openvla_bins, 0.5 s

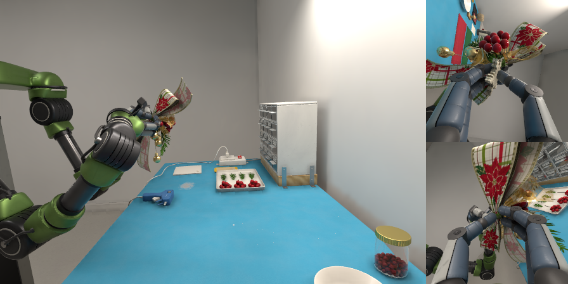R -192 -71 710, 29 -19 94, 75 65 -10, 4, tips 0 -9 142, 12 11 144, -12 13 145. L -213 -69 766, 41 18 -89, 4 -98 -18, 0, tips 0 7 143, 12 -11 147, -12 -11 147. Camera 364, -6 -98 -17

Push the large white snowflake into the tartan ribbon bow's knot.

128 129 128 128 128 128 0 128 133 125 128 124 126 128 124 126 128 128 128 128 128 128 0 128 128 128 128 128 128 128 128 128
